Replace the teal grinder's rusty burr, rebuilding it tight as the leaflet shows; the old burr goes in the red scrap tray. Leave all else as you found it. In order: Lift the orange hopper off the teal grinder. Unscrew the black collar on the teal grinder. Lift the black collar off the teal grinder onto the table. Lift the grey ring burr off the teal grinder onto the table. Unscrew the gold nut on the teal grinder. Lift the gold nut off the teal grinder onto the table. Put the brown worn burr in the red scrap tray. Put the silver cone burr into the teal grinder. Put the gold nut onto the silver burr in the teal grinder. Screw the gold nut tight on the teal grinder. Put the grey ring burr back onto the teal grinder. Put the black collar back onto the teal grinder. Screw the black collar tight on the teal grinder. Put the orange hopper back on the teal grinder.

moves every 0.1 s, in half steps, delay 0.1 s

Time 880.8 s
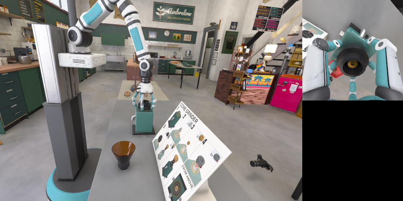C519 R495587463500600500501500600094t500445646i553483646m533545647r468544646l448483646e450434478

R498498501500396500500t500505500i495502500m497496500r503496500l505501500
R497498499500396500500
R497498499500412500500t500505500i495501500m497496500r503496500l505501500
R497498499499436498500t500505500i495501500m497496500r503496500l504502500
R499500498499480498500i495501500m497496500r503496500l504502500
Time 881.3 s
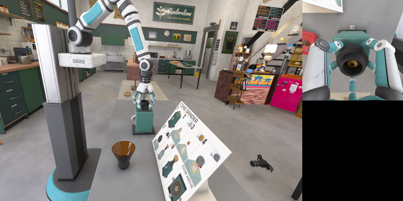C519 R495587463500600500422500563084t500450646i548484647m530541647r471540647l453484646e450434478

R500500500500528500500t500504500i495502500m497496500r503496500l504502500
R498498501500568500500t500499500i495502500m497496500r499500500l505501500
R497498499500592500500t500502500i497501500r501497500l503500500
R497500499502602499500t500512498i484506496m490487496r509486496l516505496
R497500499502604499500t500522494i472509490m483477490r518475490l528509490
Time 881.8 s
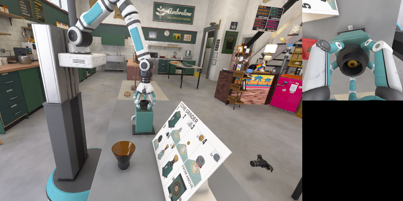C519 R495587463500600500460500592078t500452646i544485647m527538647r473538647l455486647e450434478

R497498499500604500500t500525492i466511486m480472486r521471486l534511486
R498498501500604500500t500524491i467511486l533510486
R498498501500604500500
R497498499500604500500r519472486
R497498499500604500500
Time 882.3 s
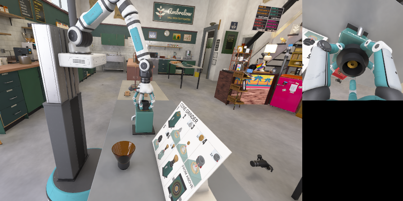C519 R495588463500600500554500584074t500454646i543486646m527536646r474537646l456487646e450434478

R497498499500604500500
R497498499500604500500
R497498499500604500500
R497498499502604499500
R497498499502604499500
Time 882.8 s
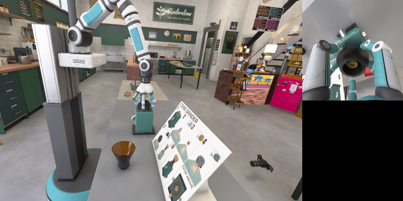C519 R495588463500600500600500502074t500455646i543486646m527536646r474537646l456487646e450435478

R497498499500606500500
R498498501500604500500t500523492m479473487r519471486l533508487
R497496499500604500500
R497496499500604500500
R497498499500604500500
